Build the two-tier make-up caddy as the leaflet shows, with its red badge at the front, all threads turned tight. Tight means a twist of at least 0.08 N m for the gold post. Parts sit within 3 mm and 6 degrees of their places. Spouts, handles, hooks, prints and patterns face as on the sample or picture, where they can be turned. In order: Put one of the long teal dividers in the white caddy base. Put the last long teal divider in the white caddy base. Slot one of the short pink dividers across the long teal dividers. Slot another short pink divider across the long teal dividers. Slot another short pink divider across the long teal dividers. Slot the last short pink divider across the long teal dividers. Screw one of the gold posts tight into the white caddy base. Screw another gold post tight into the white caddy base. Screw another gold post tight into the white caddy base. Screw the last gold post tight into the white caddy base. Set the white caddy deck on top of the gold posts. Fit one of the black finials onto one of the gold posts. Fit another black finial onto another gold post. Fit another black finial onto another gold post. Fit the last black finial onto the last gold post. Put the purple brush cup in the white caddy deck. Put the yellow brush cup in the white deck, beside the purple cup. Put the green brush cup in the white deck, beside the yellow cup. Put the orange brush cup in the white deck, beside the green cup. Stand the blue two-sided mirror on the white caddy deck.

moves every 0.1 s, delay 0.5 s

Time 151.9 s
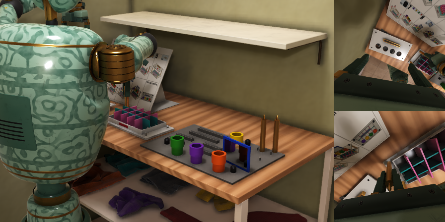C519 R454644733499600500526500403017e476576665 L397590766500600500588500452110e343549720

hold
hold
R500500499500500500510
R500500499500500500507
hold
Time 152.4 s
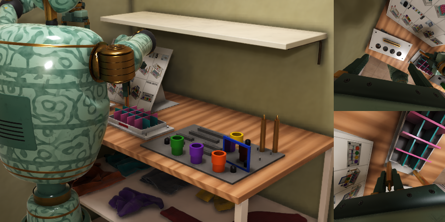C519 R454644733500600500474500403017e475575665 L397590766500600500588500452110e343549720

hold
R499500499500486500500
R500500499500463500500
R500499499500447500500e500505501
R500499500500442501500
R500499500500441501500
R500500499500442500500
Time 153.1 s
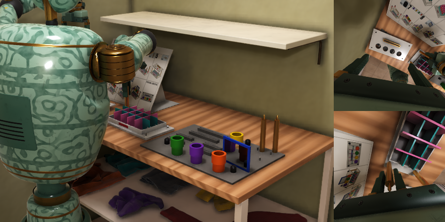C519 R454644733500600500474500403024e476575665 L397590766500600500588500452110e343549720

R500500499501442500500
R500499500501442501500e502504499
R501499500500441501500
R500500499500442500500
R499500499501441500500
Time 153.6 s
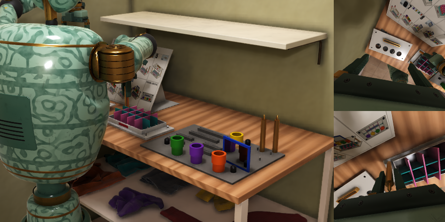C519 R454644733499600499562500422024e476578665 L397590766500600500588500452110e343549720

R500499500501441500500
R500499500500441500500
R499500499500442500500e499503500
R500500499500442501500
R501499500500442501500
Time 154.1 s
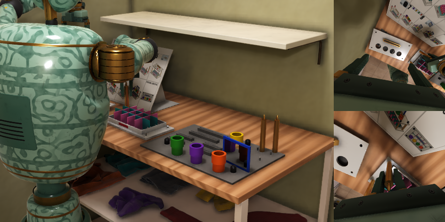C519 R454644732499600500598501521024e477582665 L397590766500600500588500452110e343549720

R500499500501442500500
R499500499501442500500
R500499499500442501500
R500499500500442501500e499502500
R500500500501442500500
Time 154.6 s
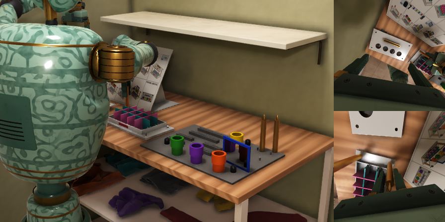C519 R454644732500600499524501597024e477585664 L397590766500600500588500452110e343549720

R500500500501442500500
R500499499500454501487
R500499499500479500500
hold
hold
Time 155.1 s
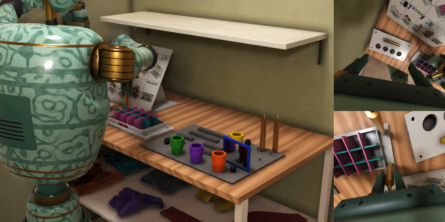C519 R454644732499600499423500564024e476588664 L397590766500600500588500452110e343549720

R500500500500513500500
R500500500500537500500
R500500499500553500500e503494500
R500500499500557499500
R500500499500558499500
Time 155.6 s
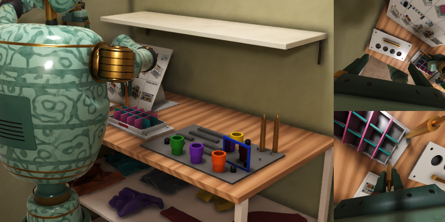C519 R454644732500600499400500506017e476589664 L397590766500600500588500452110e343549720

R500500499500559499500
R500500499499559499500
R500500499499558499500e499493502
R500500499499558499500
R500500499499559499500
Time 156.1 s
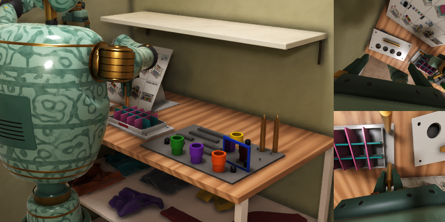C519 R454644733499600500428500569017e477587664 L397590766500600500588500452110e343549720

R500500499499558499500
R500500499499559499500
R500500499499559500500e499492501
R500500499499558500500
R500500499499559500500
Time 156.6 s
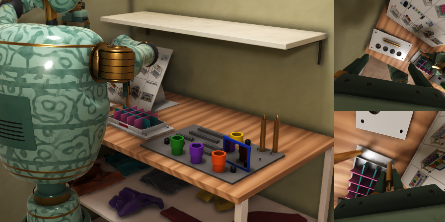C519 R454644733499600500531500595017e477585664 L397590766500600500588500452110e343549720

R500500499500559499500
R500500499500559499500
R500500499500558500500e498491502
R500500499499558500500
R500500499499559499500
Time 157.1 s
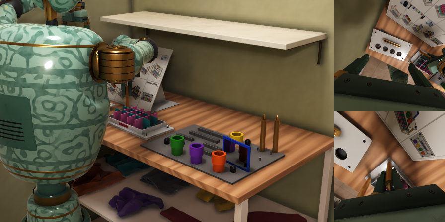C519 R454644733500600500599500515017e477581665 L397590766500600500588500452110e343549720

R500500499499558499500
R500500499500558499500
R500500499500545499500
R500500499499522499500
hold
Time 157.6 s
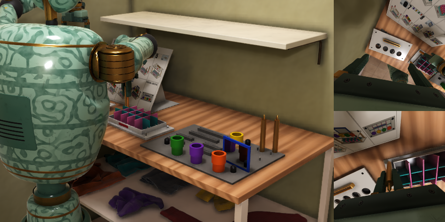C519 R454644733499600500556500417017e476578665 L397590766500600500588500452110e343549720

hold
R500500499499500500510
R500500499500500500507
hold
R500499499
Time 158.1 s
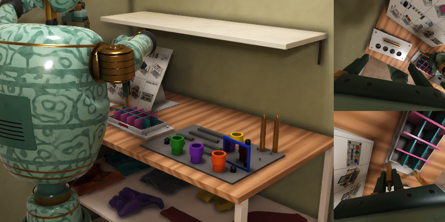C519 R454644733499600500474500403017e476575665 L397590766500600500588500452110e343549720

R500499499499496500500
R500499499500476500500e499500501
R499500500500456500500
R500499500500447500500
R500500499500445501500
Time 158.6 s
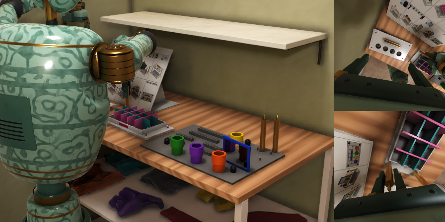C519 R454645733500600500474500403024e476575665 L397590766500600500588500452110e343549720

R500500499500445501500
R500499499500445501500e501504500
R500499500501446501500
R500499500501445500500
R500500499500445500500
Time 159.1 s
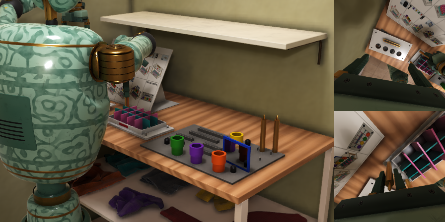C519 R454645733500600500529499404024e476577665 L397590766500600500588500452110e343549720

R500500499500445500500
R500499500500445501500
R500500499500446501500e500503500
R499500499501445500500
R499499500501446500500
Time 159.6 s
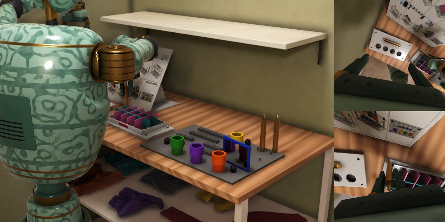C519 R454644733500600500597500477024e477580665 L397590766500600500588500452110e343549720

R500499500500446500500
R500500499500445501500
R500500499500445501500
R500500499501445500500
R499499500501445500500e500501500
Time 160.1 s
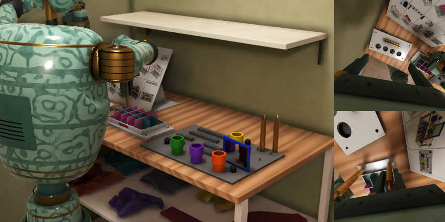C519 R454645732500600500568500573024e477583664 L397590766500600500588500452110e343549720

R500499500500445501500
R500499500500445501500
R500500499501449500476
R500500499501468500500
R500499500500489500500
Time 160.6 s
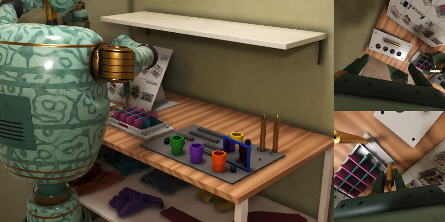C519 R454645732500600500471500596024e477587664 L397590766500600500588500452110e343549720

hold
R500499499500504500500
R500499499500523500500
R500499499500542500500
R500499499500551499500e500493501
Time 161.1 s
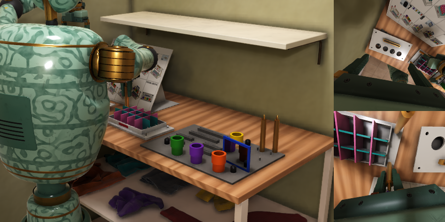C519 R454645733500600500407500537017e477589664 L397590766500600500588500452110e343549720

R500499499500553499500
R500499499499553499500
R500500499499552499500
R500500499499552499500
R500500499499553499500
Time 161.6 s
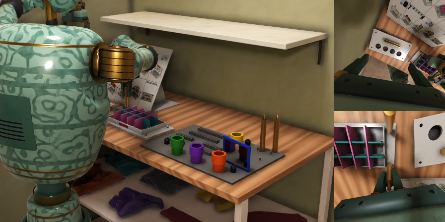C519 R454645733499600500424500564017e477589664 L397590766500600500588500452110e343549720

R500500499499554499500e499492501
R500500499499553499500
R500500499499553499500
R500500499499553500500
R500500499499553500500
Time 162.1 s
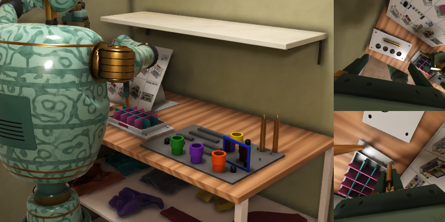C519 R454645733499600500513500599017e477586664 L397590766500600500588500452110e343549720

R500500499499553500500e497492502
R500500499499553500500
R500500499499553500500
R499500499499554500500
R499500499499553500500
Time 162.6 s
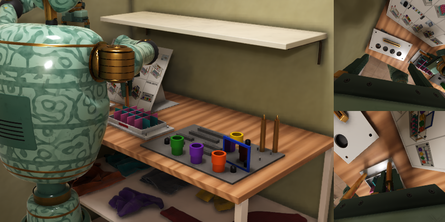C519 R454645733500600501591500540017e478583664 L397590766500600500588500452110e343549720

R500500499499552500500
R500500499499552500500e497492501
R500500499499543500500
R500500499499531500500
R500500499500517499500
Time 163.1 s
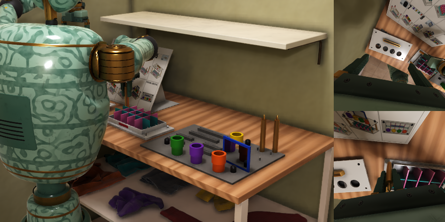C519 R454645733500600501582500443017e477579665 L397590766500600500588500452110e343549720

hold
hold
hold
R500500499499500500512
hold
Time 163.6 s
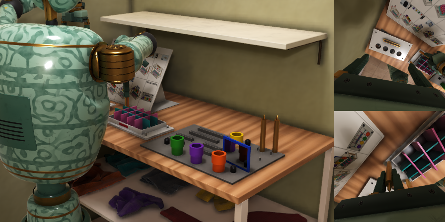C519 R453645733499600500514500401018e476576665 L397590766500600500588500452110e343549720

R500499499
hold
hold
hold
R500491500
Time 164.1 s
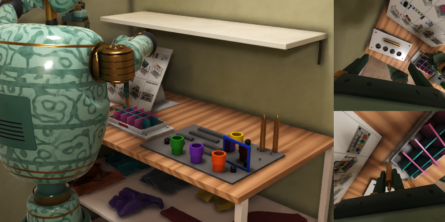C519 R454645733499600500509500400030e476576665 L397590766500600500588500452110e343549720

R500480500
R500469499
R500463499
R503466498500498500500
R507475496500495500500
R517484489500487500500
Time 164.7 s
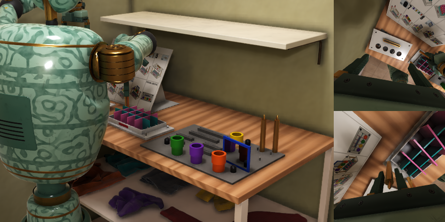C519 R454642733500600499509499400029e476576665 L397590766500600500588500452110e343549720

R529491481500480500505
R536497474500474500500e546493480
R539504469499471500500e547498476
R539507467499470501500
R538508466499469501500
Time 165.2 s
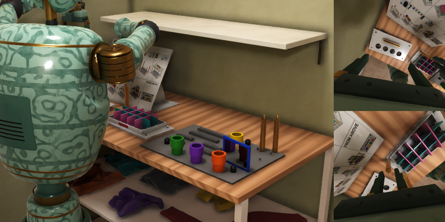C519 R456626731500600500516500401029e479566664 L397590766500600500588500452110e343549720

R539509465499469500500
R539509465499469500500
R538508464499469500500
R538507465499469500500
R538508465499470500500
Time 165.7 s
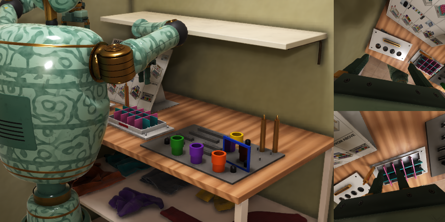C519 R476627716499600500562500422034e503564652 L397590766500600500588500452110e343549720

R538508465500470500500
R538507464500470500500
R538507464499470500500
R537507465499470500500
R537506465500470500500
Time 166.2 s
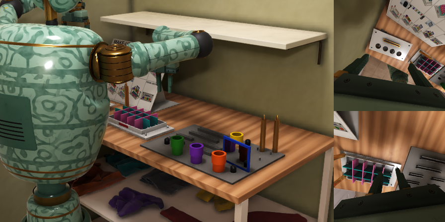C519 R496631697500600500595500470034e523571633 L397590766500600500588500452110e343549720

R538506464500469500500
R538507464499469500500
R538507464499469500500
R536506465500470500500
R536506464500470500500
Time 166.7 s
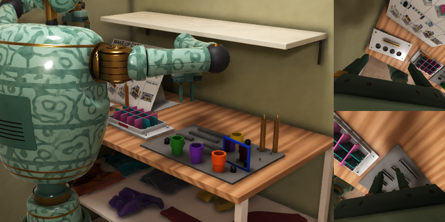C519 R517635677500600500596500527034e534577610 L397590766500600500588500452110e343549720

R537506464500469500500
R537506464500469500500
R537506464500469500500
R536506465500470499500
R536505465500470499500
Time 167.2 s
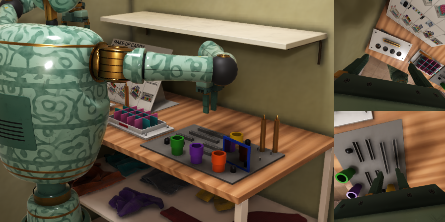C519 R538639657500600500566500575034e537581587 L397590766500600500588500452110e343549720

R533505467500472500500
R529505470500474500500
R521503478500481500500
R514501485500488500500
R506500493500494499500
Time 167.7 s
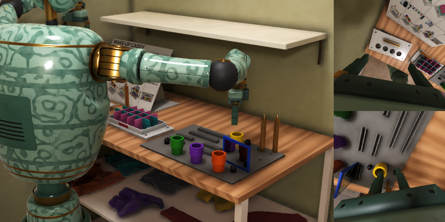C519 R558642637500600500514500599034e534581570 L397590766500600500588500452110e343549720

R501500498500498499500
hold
hold
hold
hold
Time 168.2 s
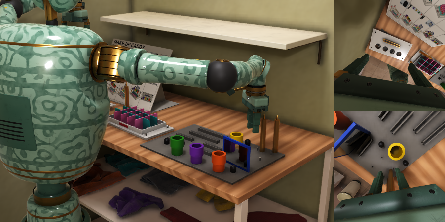C519 R570644625500600500478500597034e533579564 L397590766500600500588500452110e343549720

hold
R499500500
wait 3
R505500500
R510501501
R514502503
R516503504
R514502503
R510501503
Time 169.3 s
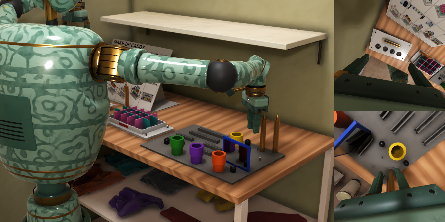C519 R570645625501600500477500597034e532579564 L397590766500600500588500452110e343549720

R505500502
hold
R500499499
R500499499500500500466
hold
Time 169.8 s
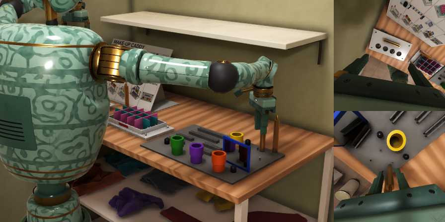C519 R578646626500600500477500597034e534581569 L397590766500600500588500452110e343549720

hold
hold
hold
hold
R498496497500498500500
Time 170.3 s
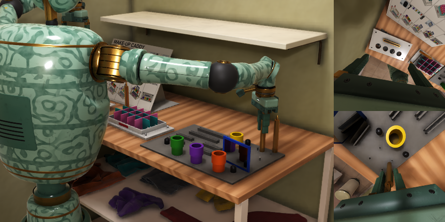C519 R579646627500600500477500597017e534582570 L397590766500600500588500452110e343549720

R494491494500495500500
R486486487499491501500
R478483481498488501500
R470482481498485501500
R464484484498483502500
R461487491498482502500
R461490498498482501500
